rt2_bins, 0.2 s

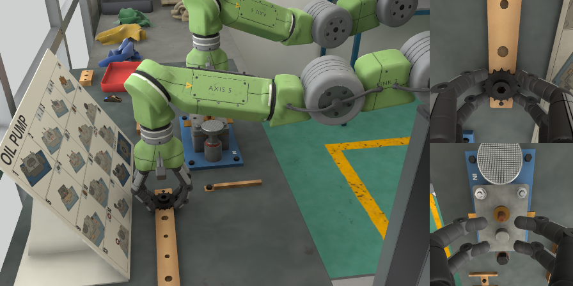R 490 -112 98, 0 0 -100, 100 1 0, 32, tips 18 -24 130, 18 24 130, -18 24 130, -18 -24 130. L 608 119 18, -1 0 -100, 100 1 -1, 33, tips 19 24 146, 18 -25 146, -18 -25 146, -18 25 146. Base. Camera 584 834 606, -10 -84 -54, -99 12 -2

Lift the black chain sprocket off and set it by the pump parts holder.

0 128 127 128 122 127 128 190 128 128 128 128 128 128 128 128 128 128 128 128 128 128 128 128 128 128 218 128 137 131 128 115 134 128 115 134 128 141 134 128 128 128
